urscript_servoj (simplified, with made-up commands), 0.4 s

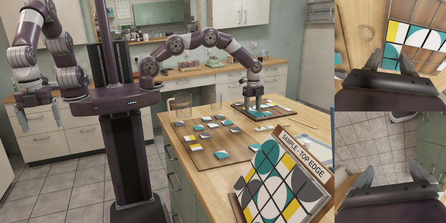R joints 9 13 13 103 0 51 -9, 424 -242 232, 0 0 -100, 0 100 0, 94. L joints 78 56 14 62 0 47 -77, 169 693 45, 0 0 -100, -2 100 0, 54. Torso joints 775. Base. Camera 1226 29 515, -92 18 -35, 22 97 -9
right: servoj([0.1521, 0.2227, 0.2356, 1.7997, 0.0005, 0.8850, -0.1524])
right: rq_move(0)
left: servoj([1.3607, 0.9758, 0.2525, 1.0891, 0.0047, 0.8261, -1.3439])
left: rq_move(108)
set_torso([0.775])
set_base([0.000, 0.000, 0.0000])

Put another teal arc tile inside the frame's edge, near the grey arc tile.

left: servoj([1.1991, 0.7554, 0.3686, 1.3370, 0.0753, 0.6656, -1.2319])
set_base([0.000, 0.000, 0.0001])
